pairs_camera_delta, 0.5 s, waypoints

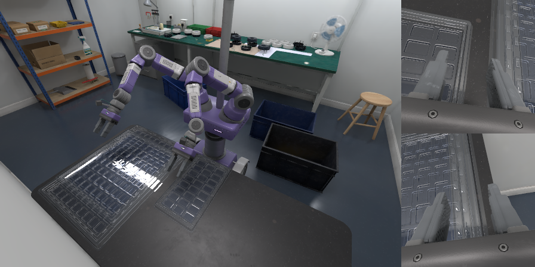R -524 -4 980, -45 88 -16, -84 -35 41, 50. L -116 167 822, -44 88 -16, -85 -35 40, 50. Camera 742, 1 -76 -65

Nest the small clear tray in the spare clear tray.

R: position x=+8 y=-67 z=+24 rotation rx=+1.8 ry=+0.8 rz=-0.9 | L: position x=+119 y=+35 z=-23 rotation rx=+1.5 ry=+0.4 rz=-0.5
